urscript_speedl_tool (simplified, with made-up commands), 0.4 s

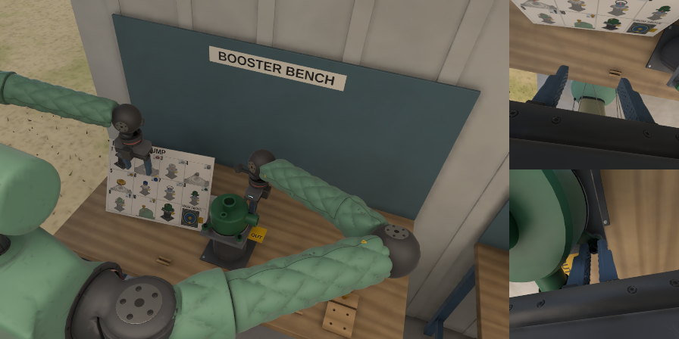R 36 1056 889, -10 99 -5, 38 8 92, 12. L -353 935 946, 0 100 0, 94 0 -35, 68. Base. Camera 1997, 3 70 71, 100 -4 0

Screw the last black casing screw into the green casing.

right: speedl(in_tool([0.001, 0.000, 0.000, 0.00, -0.01, -0.28]), a=5)
right: rq_move(193)
left: speedl(in_tool([0.000, 0.000, 0.000, 0.00, 0.00, 0.00]), a=5)
left: rq_move(97)
set_base([0.000, 0.000, 0.000])
